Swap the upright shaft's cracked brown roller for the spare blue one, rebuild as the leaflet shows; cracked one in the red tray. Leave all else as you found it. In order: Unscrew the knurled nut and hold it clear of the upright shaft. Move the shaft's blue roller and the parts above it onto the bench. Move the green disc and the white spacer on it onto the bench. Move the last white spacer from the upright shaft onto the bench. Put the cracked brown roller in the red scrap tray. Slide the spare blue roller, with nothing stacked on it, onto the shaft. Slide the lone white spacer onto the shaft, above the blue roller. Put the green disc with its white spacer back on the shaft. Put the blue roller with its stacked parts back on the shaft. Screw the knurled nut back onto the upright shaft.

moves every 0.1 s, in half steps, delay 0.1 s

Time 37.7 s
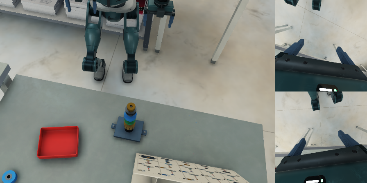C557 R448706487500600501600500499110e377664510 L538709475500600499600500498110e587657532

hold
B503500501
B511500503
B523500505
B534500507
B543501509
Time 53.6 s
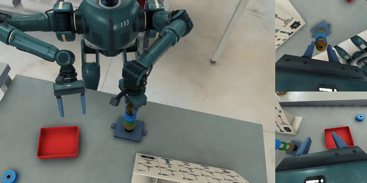C557 R454721356515564425402500480071e376671422 L508709361499600499445500584042e550659423

L500502500500570500500e506508494
L500502500500600502500
L500502500500608500500
L500502500500608500500e508514490
L500500500502608500500
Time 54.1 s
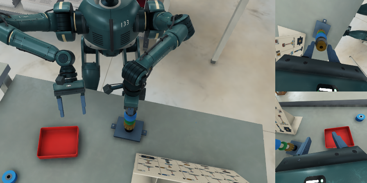C557 R454721356515564425402500480071e376671422 L508709361500600500518500598042e552662421

L500498500500610500500
L500502500500610502500e508514492
L500502500502610502500
L500500500502608500500
L500500500500608500500e506512492
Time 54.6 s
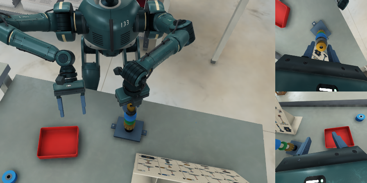C557 R454721356515564425402500480071e376672422 L508709361500600500594500533042e554667419

L500500502500610500500
L500500500500610500500e504510496
L500502498500608502500
R500500500 L500500500500608502500
L500500500500610500500e500510494
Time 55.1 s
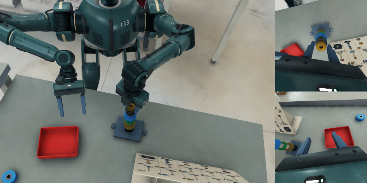C557 R454721356515564425402500480071e376671422 L508709361500600500576500435042e555670417

L500500500500610500500
L500500500500610500500
L500500500500608500500e502510496
L500500500500608500500
L500500500500610500500
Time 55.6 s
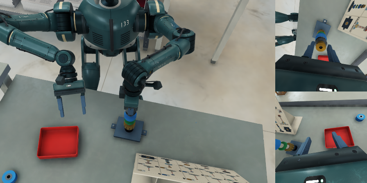C557 R454721356515564425402500480071e376671422 L509709361500600500482500402042e556674415

L500502500500610500500e500508496
L500500500500610500500
L498498502500608502500
L500500500502608502500e500508496
L500502500500610500500
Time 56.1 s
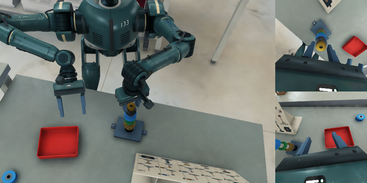C557 R454721356515564425402500480071e376671422 L508709361500600500406500466042e557677414

L500500500500584500500
L500500500500540500500
hold
hold
hold
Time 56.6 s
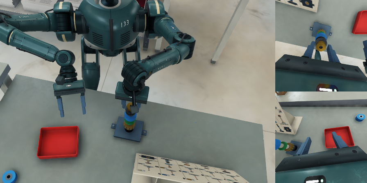C557 R454721356515564425402500480071e376671422 L508709361500600500401500515042e557678413

L500500500500500500478
hold
hold
hold
L500500500
hold
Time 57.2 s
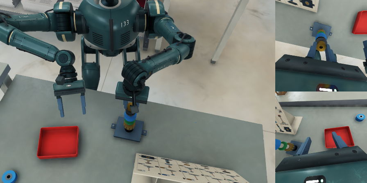C557 R454721356515564425402500480071e376671422 L509709361500600500401500515029e557678413

L500500500500474500500
L500500500500430500500e500490504
L500500500500400500500
L500500500500392498500
L500500500500390498500e498488504
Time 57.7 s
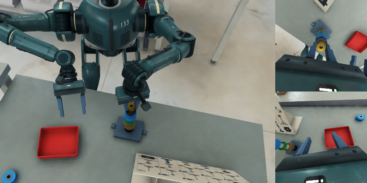C557 R454721356515564425402500480071e376671422 L509709361500600500405500470029e557677414

L500500500500390498500
L500500500500392498500e496486506
L500500500500392498500
L500500500500390498500
L500500500500390498500e496486506
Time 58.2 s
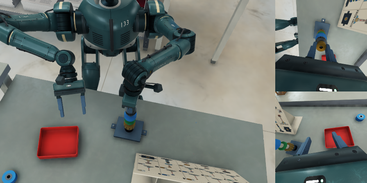C557 R454721356515564425402500480071e376671422 L508709361500600500488499401029e557674415

L500500500502390498500
L500500500502390498500e492486506
L500500500502392498500
L500500500502392498500
L500500500500390498500e494484508
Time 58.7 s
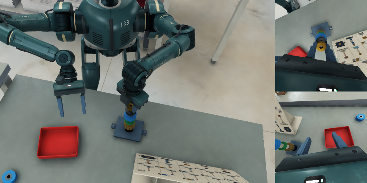C557 R454721356515564425402500480071e376671422 L508709361500600500580500440029e556671417

L500500500500390498500
L500498500500390498500
L500498500500390498500e492484508
L500498500500390498500
L500498500500392498500e490482510
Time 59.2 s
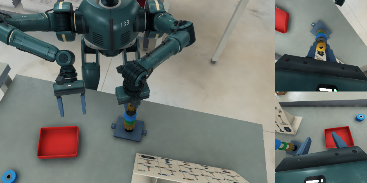C557 R454721356515564425402500480071e376671422 L508709361499600500592500540029e555667418

L500498500500392498500
L500498500500390498500
L500498500500390498500e486482510
L500498500500390498500
L500498500502390498500e484482510
